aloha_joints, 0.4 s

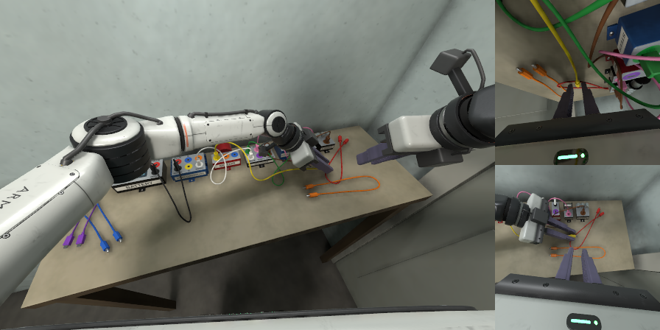R joints 128 77 -114 139 80 -79 62, 411 -290 1036, 47 0 -88, 0 -100 0, 21. L joints 80 -6 -99 59 115 -35 141, 498 -262 908, 3 -75 -66, 100 4 0, 21. Torso joints 373. Base. Head -2 50. Camera 147 -3 1338, 65 -3 -76, -4 -100 0
[1.404, -0.102, -1.733, 1.025, 2.008, -0.615, 2.454, 0.16, 2.234, 1.349, -1.989, 2.423, 1.402, -1.378, 1.079, 0.16, 0.373, 0.000, 0.000, 0.000, -0.040, 0.869]

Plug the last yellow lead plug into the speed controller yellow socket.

[1.384, -0.105, -1.724, 1.009, 2.009, -0.612, 2.430, 0.16, 2.234, 1.349, -1.989, 2.423, 1.402, -1.378, 1.079, 0.16, 0.373, 0.000, 0.000, 0.000, -0.040, 0.868]
